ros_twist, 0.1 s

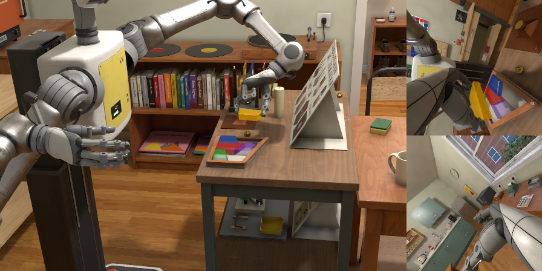R 297 -466 344, 83 55 -10, 55 -83 -3, 104, tips 9 -10 133, 25 112 135, 7 113 135, -11 113 131. L 504 197 136, -12 -60 -79, 99 -15 -4, 50, tips 11 -6 134, 16 -95 135, 7 -49 68, -11 -47 60. Base. Camera 716 -1454 827, -20 88 -42, 98 20 -5

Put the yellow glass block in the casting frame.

right_twist: {linear: {x: 0.000, y: 0.000, z: 0.000}, angular: {x: 0.00, y: 0.00, z: 0.00}}
right_gripper: {position: 0.104}
right_thumb: {thumb_x: 0.000, thumb_y: 0.000, thumb_z: 0.000}
right_index: {index_x: 0.000, index_y: 0.000, index_z: 0.000}
right_middle: {middle_x: 0.000, middle_y: 0.000, middle_z: 0.000}
right_ring: {ring_x: 0.000, ring_y: 0.000, ring_z: 0.000}
left_twist: {linear: {x: -0.026, y: 0.028, z: -0.058}, angular: {x: -0.01, y: -0.01, z: 0.65}}
left_gripper: {position: 0.035}
left_thumb: {thumb_x: 0.000, thumb_y: 0.000, thumb_z: 0.000}
left_index: {index_x: -0.001, index_y: 0.009, index_z: 0.000}
left_middle: {middle_x: 0.000, middle_y: 0.000, middle_z: 0.000}
left_ring: {ring_x: 0.000, ring_y: 0.000, ring_z: 0.000}
cmd_vel: {linear: {x: 0.000, y: 0.000}, angular: {z: 0.00}}
